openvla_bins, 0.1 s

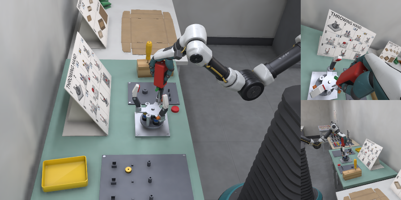R 40 -96 1231, -8 76 64, -89 -34 30, 35, tips 19 22 124, 20 73 126, 4 72 125, -12 68 121, -27 68 109. Base. Camera 1013, 6 -75 -66

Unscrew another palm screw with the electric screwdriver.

119 124 133 128 128 128 53 128 128 128 128 128 128 128 128 128 128 128 128 128 128 128 128 128 128
